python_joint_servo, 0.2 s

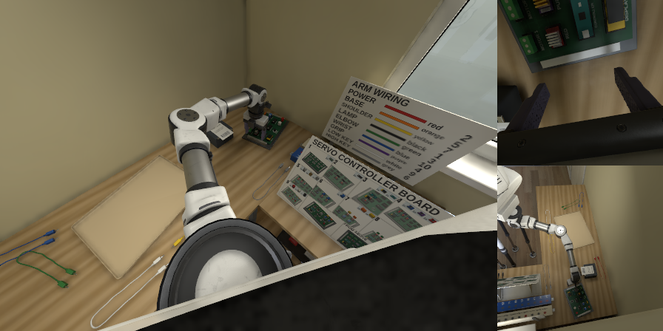R joints -13 91 105 68 84 76 -7, 835 -212 81, 1 0 -100, -73 -68 -1, 84. Torso joints 688. Base. Head -15 55. Camera 240 -19 689, 56 -15 -82, -26 -97 0
arm.servo_j([-0.230, 1.589, 1.839, 1.184, 1.458, 1.330, -0.122])
arm.gripper.move(0.084)
torso.move(0.688)
base.move(0.000, 0.000, 0.000)
head.move(-0.262, 0.959)

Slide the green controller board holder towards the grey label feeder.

arm.servo_j([-0.209, 1.587, 1.840, 1.163, 1.456, 1.343, -0.062])
arm.gripper.move(0.100)
